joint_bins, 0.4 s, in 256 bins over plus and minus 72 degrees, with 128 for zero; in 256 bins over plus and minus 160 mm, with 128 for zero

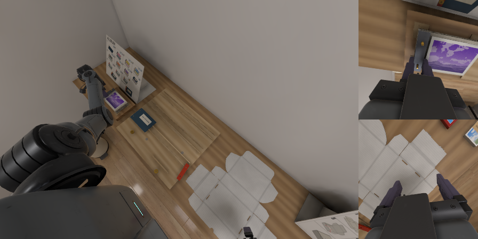R joints -42 3 13 136 -3 -78 31, 251 -356 131, 27 -20 -94, -56 -83 2, 94. L joints 12 33 69 52 19 -87 -90, 188 801 83, -1 0 -100, 4 -100 0, 23. Torso joints 577. Base. Head 47 66. Camera 201 43 867, 28 30 -91, 73 -68 0

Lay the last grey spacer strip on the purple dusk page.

128 128 128 128 128 128 128 255 128 128 128 127 128 129 128 103 128 128 128 128 128 128
